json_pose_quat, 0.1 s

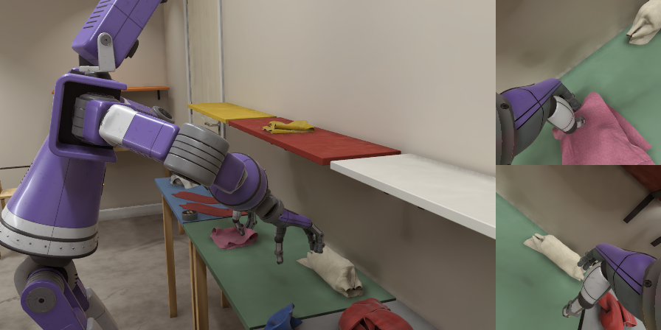R 493 -240 122, 14 0 -99, 98 11 14, 85, tips 15 -3 124, 21 96 125, 4 96 125, -13 97 122. L 496 199 24, 0 0 -100, -100 2 0, 2, tips 16 -39 122, 21 -56 124, 3 -56 125, -13 -52 122. Base. Camera 17 -1287 605, 31 93 -22, 95 -32 -2
{"right": {"position": [0.493, -0.240, 0.122], "rotation": [0.052, 0.664, 0.745, 0.048], "gripper": 0.085, "thumb": [0.015, -0.003, 0.124], "index": [0.021, 0.096, 0.125], "middle": [0.004, 0.096, 0.125], "ring": [-0.013, 0.097, 0.122]}, "left": {"position": [0.496, 0.199, 0.024], "rotation": [0.001, -0.702, 0.713, -0.001], "gripper": 0.002, "thumb": [0.016, -0.039, 0.122], "index": [0.021, -0.056, 0.124], "middle": [0.003, -0.056, 0.125], "ring": [-0.013, -0.052, 0.122]}, "base": [0.000, 0.000, 0.000]}

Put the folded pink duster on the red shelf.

{"right": {"position": [0.515, -0.248, 0.115], "rotation": [0.060, 0.666, 0.741, 0.052], "middle": [0.004, 0.097, 0.125], "ring": [-0.012, 0.097, 0.121]}, "left": {"position": [0.495, 0.199, 0.032], "gripper": 0.000, "thumb": [0.016, -0.046, 0.120], "index": [0.021, -0.050, 0.123], "middle": [0.005, -0.053, 0.124]}}
